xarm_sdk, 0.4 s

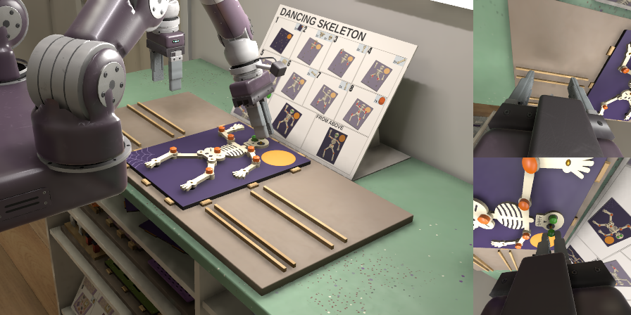R 540 -13 63, 13 -32 -94, 92 38 0, 13. L 467 273 107, -1 -1 -100, 0 -100 1, 70. Base. Camera -231 -925 610, 54 71 -46, 80 -60 2
right.set_servo_cartesian([539.8, -13.3, 62.9, 179.9, 20.5, 112.3])
right.set_gripper_position(115)
left.set_servo_cartesian([467.1, 272.9, 107.4, 179.7, 0.3, 0.0])
left.set_gripper_position(633)
base.move(0.0, 0.0, 0.0)

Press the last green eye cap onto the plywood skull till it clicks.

right.set_servo_cartesian([539.9, -13.4, 59.1, 180.1, 18.9, 112.4])
right.set_gripper_position(0)
left.set_servo_cartesian([467.1, 272.8, 107.4, 179.7, 0.3, 0.0])
base.move(-0.1, 0.0, 0.0)
